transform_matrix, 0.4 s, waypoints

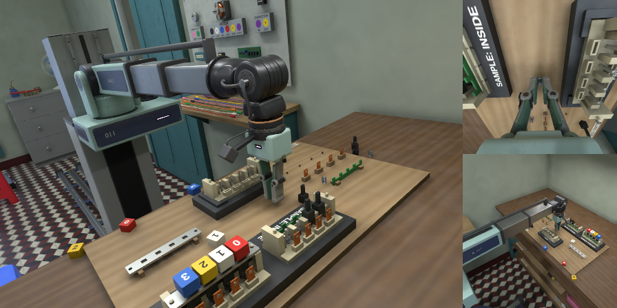R 809 40 38, 0 0 -100, -100 0 0, 9. Base. Camera 1196 -319 352, -76 53 -38, 62 77 -15
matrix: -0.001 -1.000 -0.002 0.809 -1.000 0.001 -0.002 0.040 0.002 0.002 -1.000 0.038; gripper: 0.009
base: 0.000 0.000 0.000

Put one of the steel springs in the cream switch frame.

matrix: 0.000 -1.000 0.001 0.736 -1.000 0.000 -0.002 0.053 0.002 -0.001 -1.000 0.093; gripper: 0.006
